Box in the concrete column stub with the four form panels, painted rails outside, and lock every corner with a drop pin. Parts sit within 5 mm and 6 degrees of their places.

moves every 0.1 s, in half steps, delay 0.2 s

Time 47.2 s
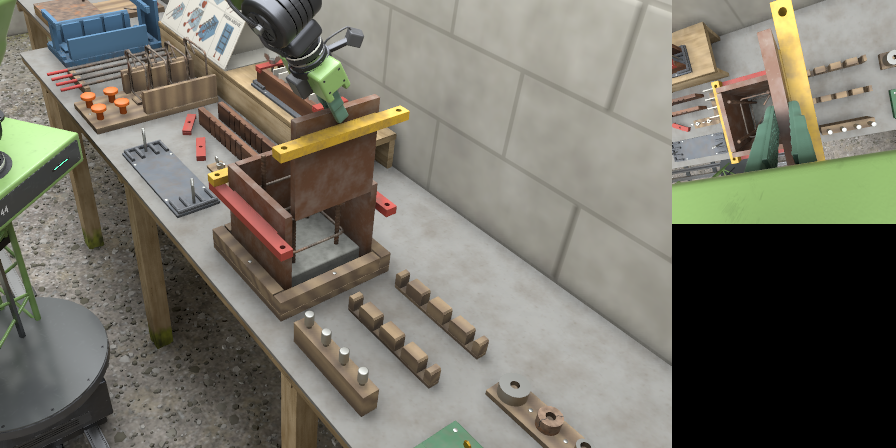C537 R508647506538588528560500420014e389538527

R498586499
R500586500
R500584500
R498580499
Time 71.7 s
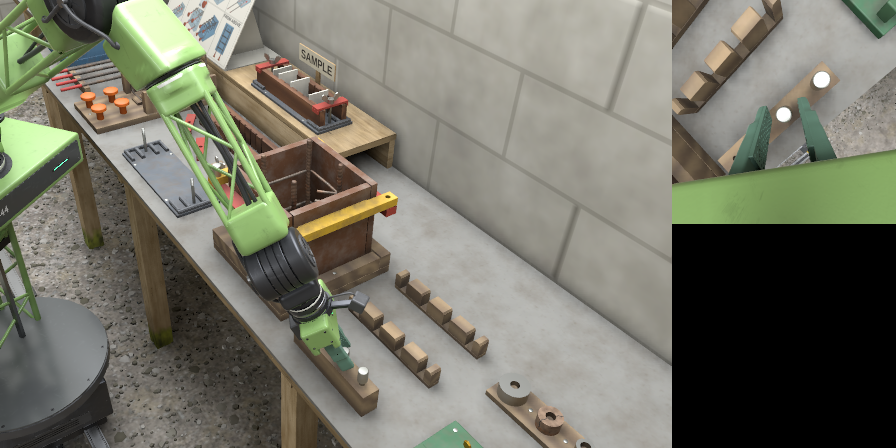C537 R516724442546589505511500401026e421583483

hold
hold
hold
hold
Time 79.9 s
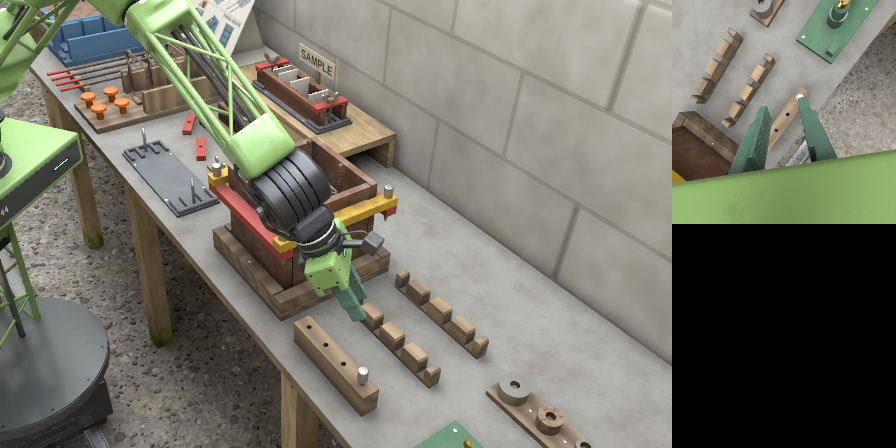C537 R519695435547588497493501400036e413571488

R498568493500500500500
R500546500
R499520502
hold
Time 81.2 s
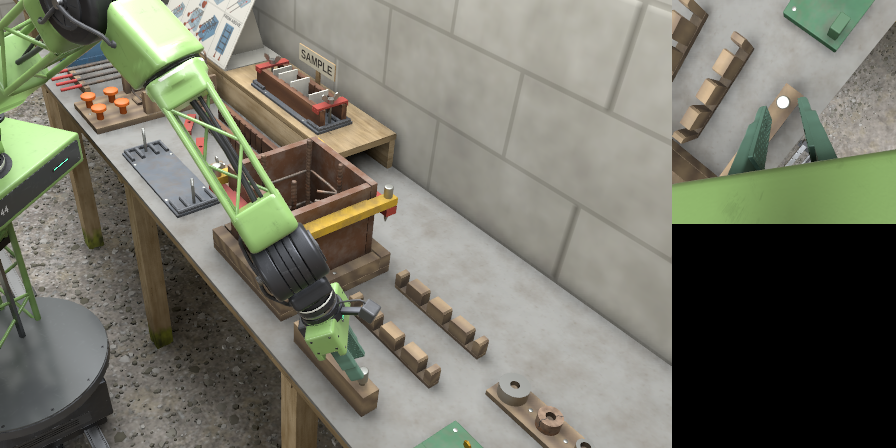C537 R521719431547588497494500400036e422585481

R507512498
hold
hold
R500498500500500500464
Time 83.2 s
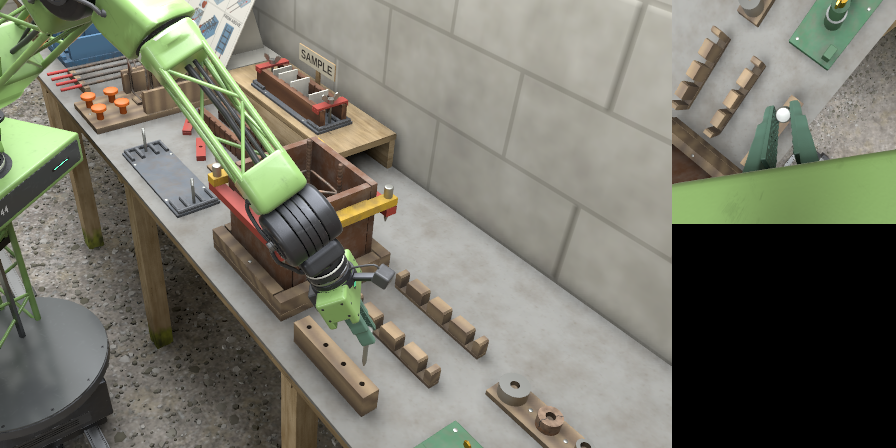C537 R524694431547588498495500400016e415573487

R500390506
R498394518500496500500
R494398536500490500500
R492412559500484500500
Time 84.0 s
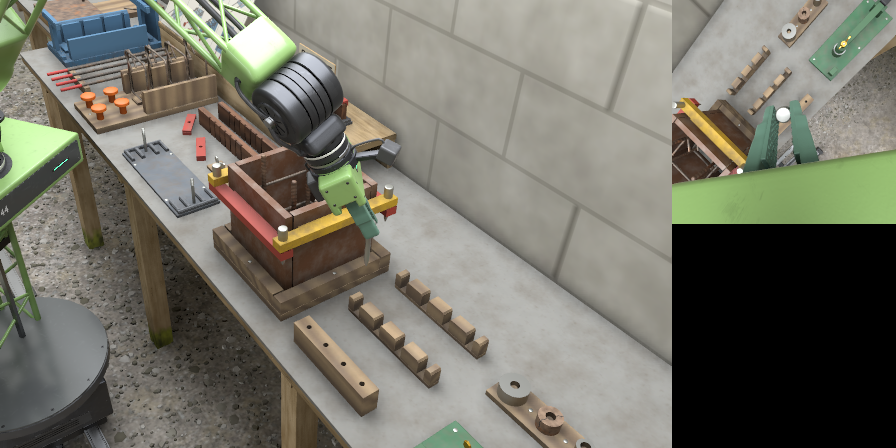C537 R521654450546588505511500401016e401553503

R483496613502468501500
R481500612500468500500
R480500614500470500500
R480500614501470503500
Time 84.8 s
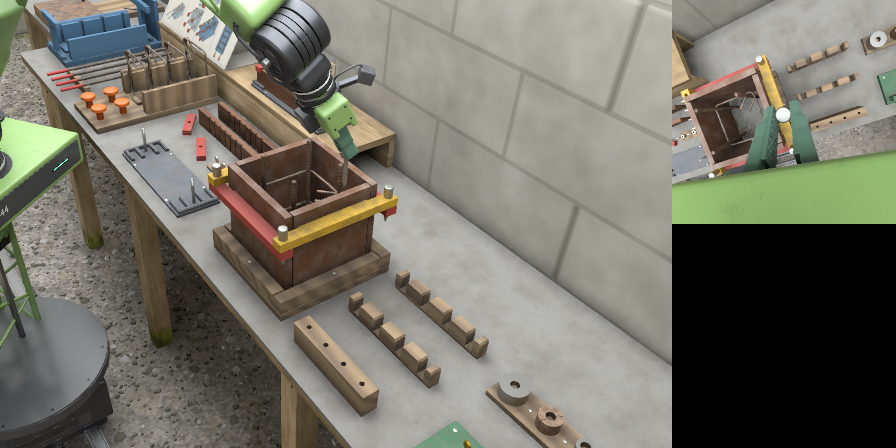C537 R512652499539589525554499416016e393541523

R481500612502468501500
R479498612500468500500
R479500612499470502500
R479498612501470503500
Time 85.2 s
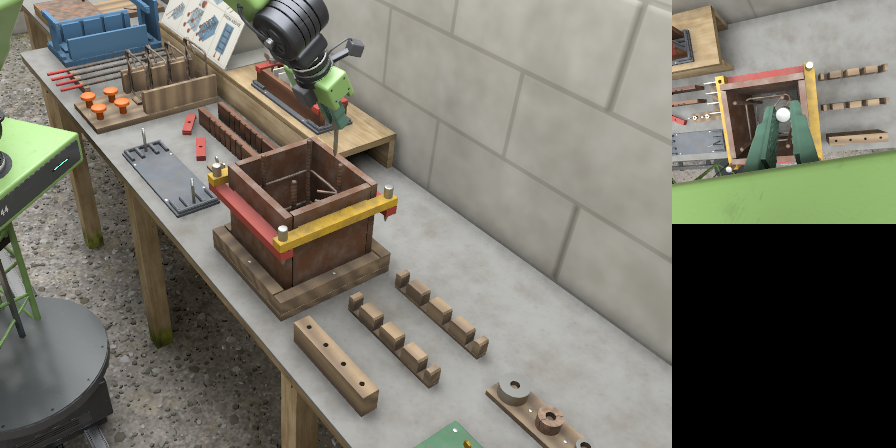C537 R507652523532589533572499431016e391538533

R479500612502470501500
R479502612500468500500
R480504610500468500500
R482522604500472500500
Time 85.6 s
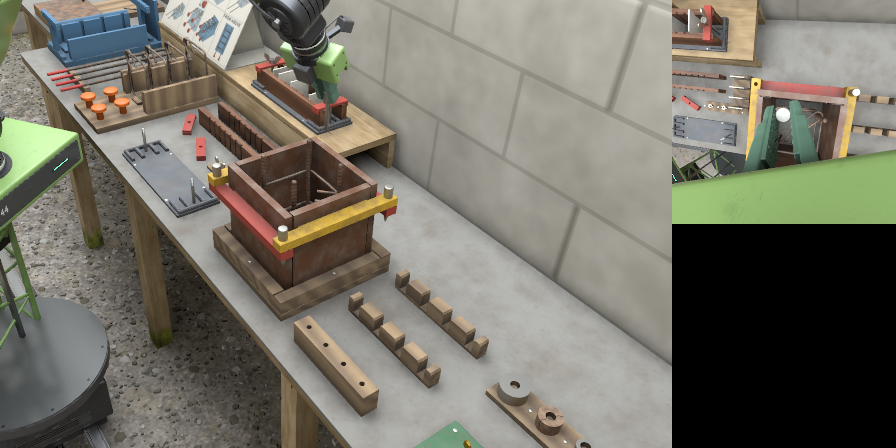C537 R502652548523589539586500449016e390536543

R482542593502474501500
R487566567502480501500
R492580540500488500500
R498568518
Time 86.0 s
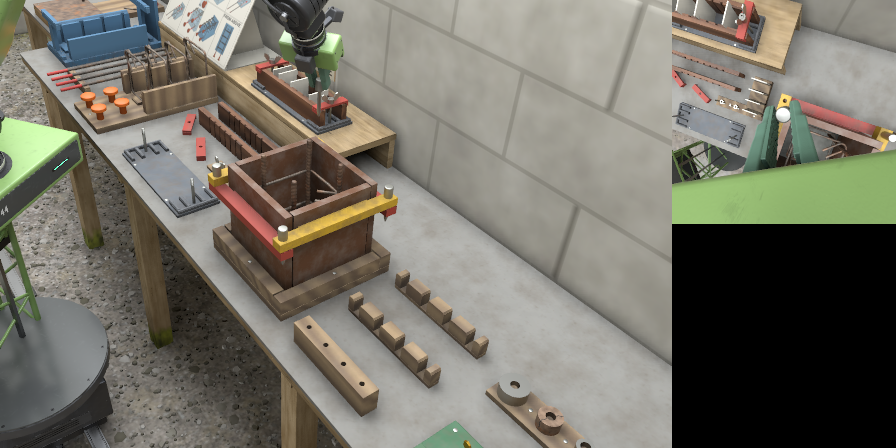C537 R498661567515589543594500467016e395538550

R500546506
R499522497
R499508497
hold
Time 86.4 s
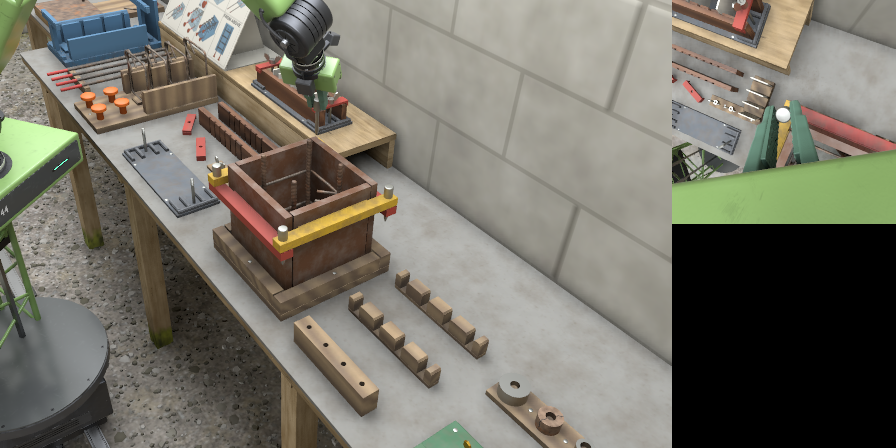C537 R498672570515589543595500469016e400541551

hold
R502508501
R502516501502500501500
R503520499
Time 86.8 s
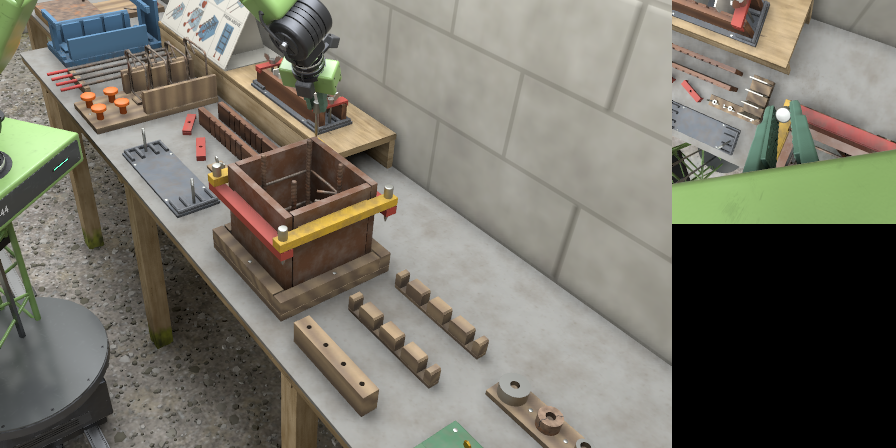C537 R498673570515589543595500468016e401542551

R501520498
R500522500
R500526500
R500528500
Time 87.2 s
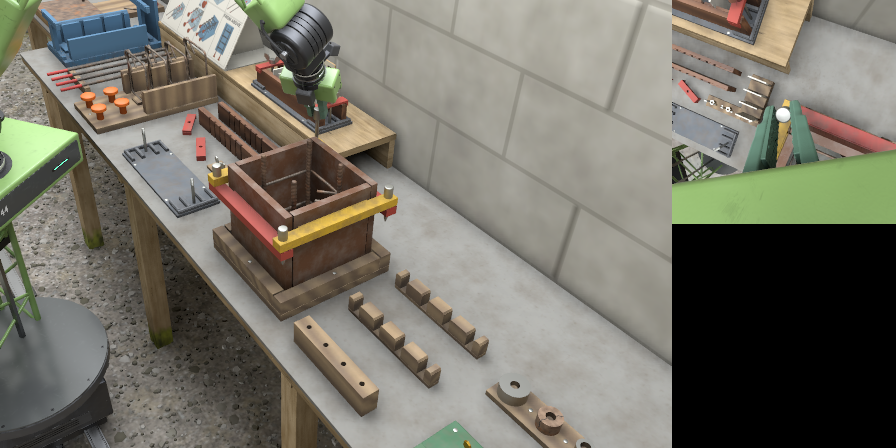C537 R498678570514589544595500468016e404544550

R500530500
R500538500
R501542498
R500534500
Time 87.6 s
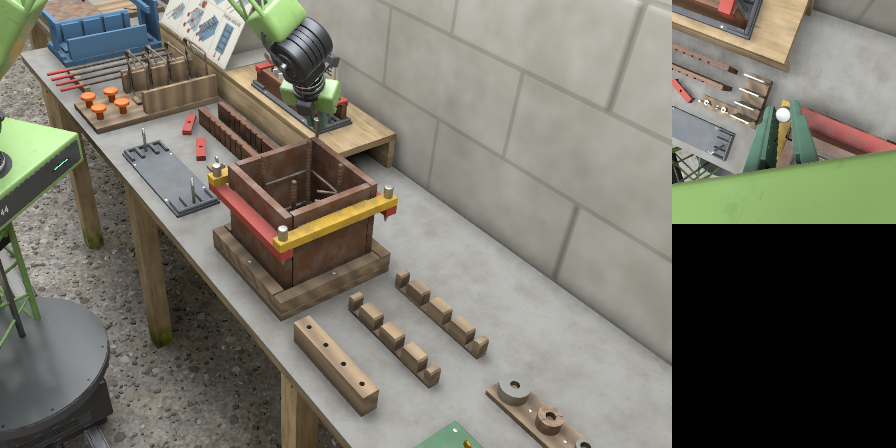C537 R498685570514589544595500469016e408547550

R500524500
R500512500
hold
hold
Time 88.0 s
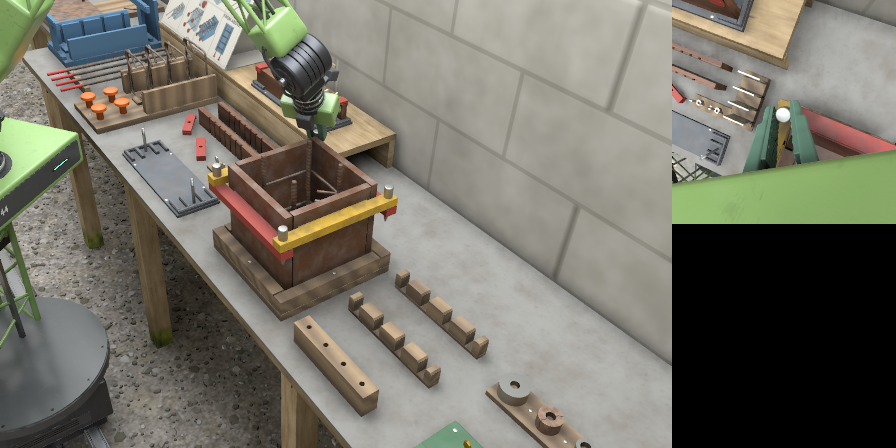C537 R498691570514589544595500468016e411549550

hold
hold
R500500500500500500510
R500500500500500500506
hold
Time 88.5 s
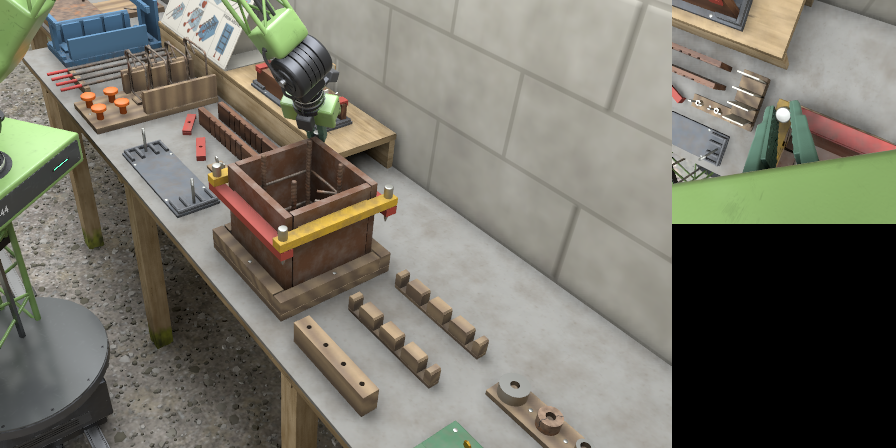C537 R498691570514589544595500468016e411549550

hold
R500492500
R500478500
R500464500
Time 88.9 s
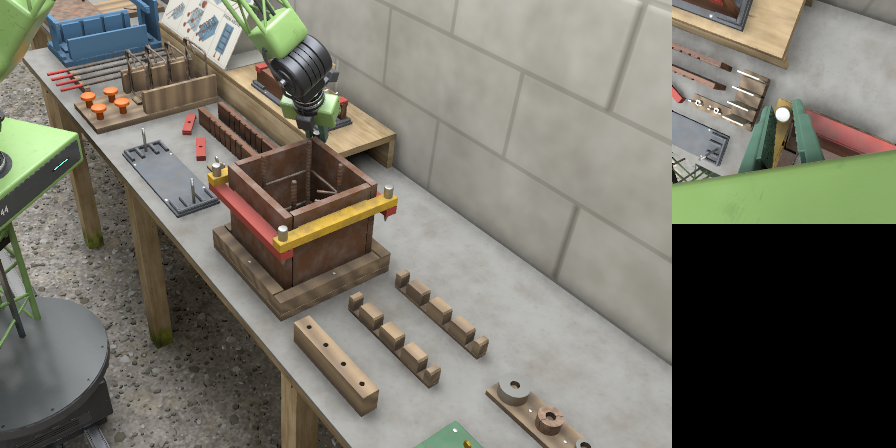C537 R498690570514589544595500468023e411549550

R500454500
R500440500
R498424499
R485418501500500500537
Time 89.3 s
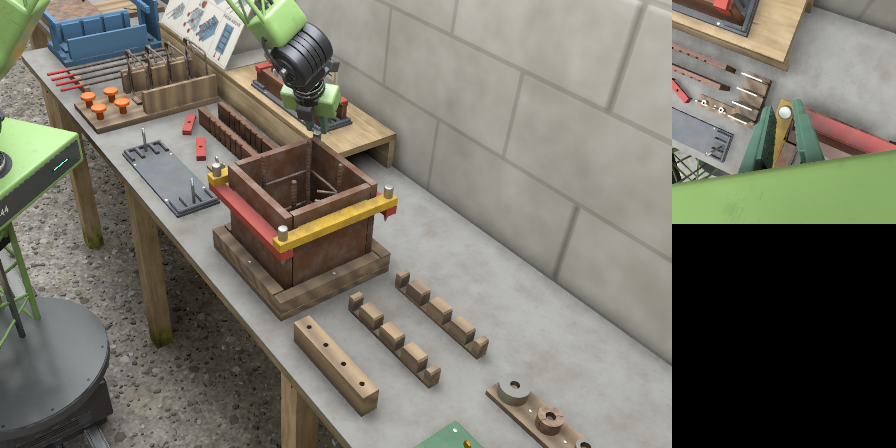C537 R498682570514589544595500468023e405545550

R466422501
R446444502
R434472502
R436492501
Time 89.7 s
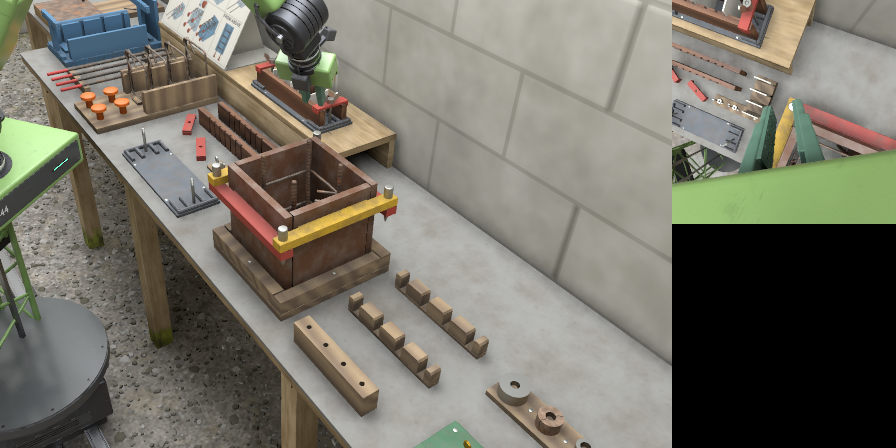C537 R493665570515589544595500468023e392536551

R453498500
R475502499
R491500501
hold
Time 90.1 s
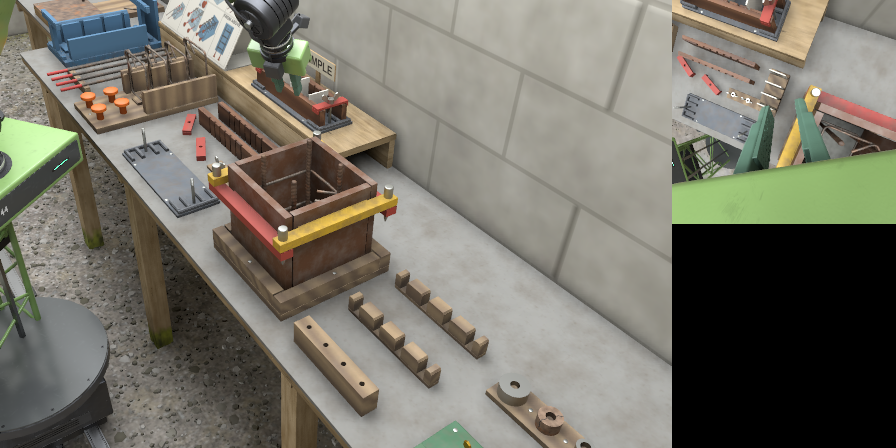C537 R481663570515589544595500468041e384532552

hold
hold
hold
hold
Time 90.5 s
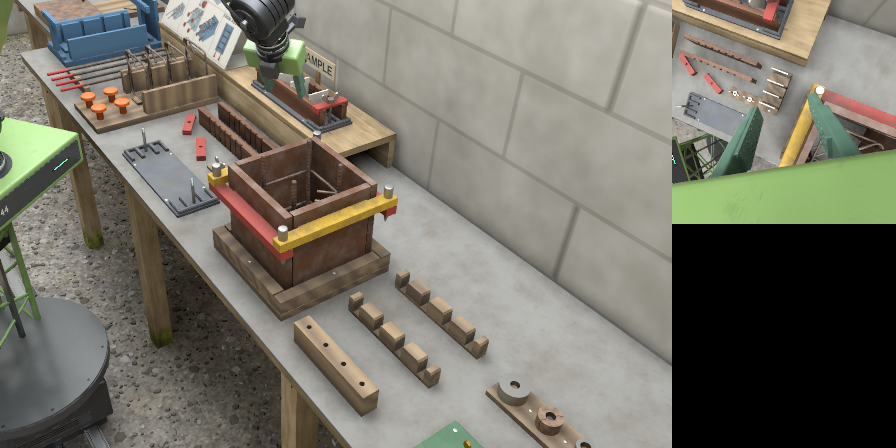C537 R481663570514589544595500468060e384532552

hold
hold
hold
hold
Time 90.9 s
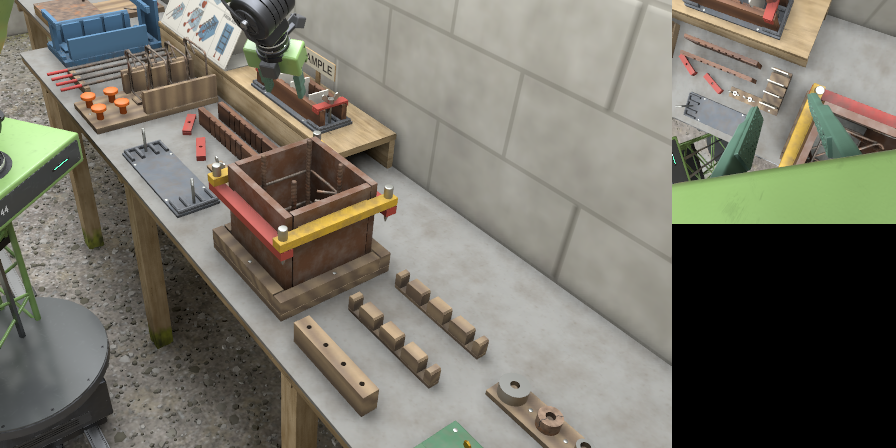C537 R481663570514589544595500468060e384532552

hold
hold
hold
hold
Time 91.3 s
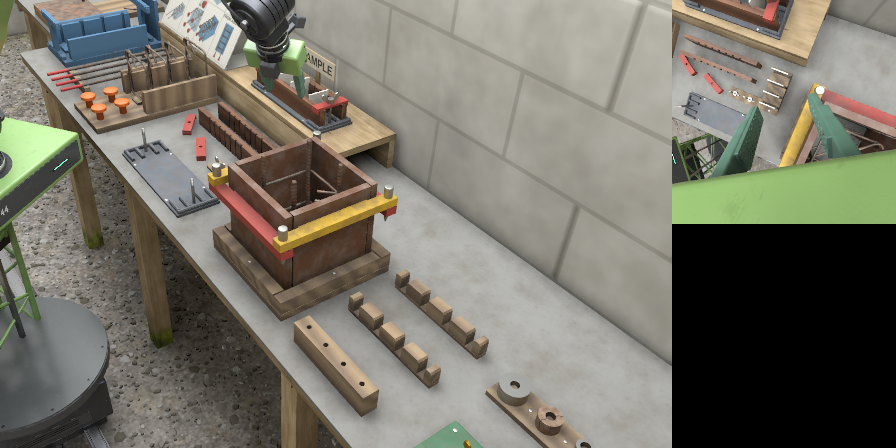C537 R481663570514589544595500468060e384532552

done
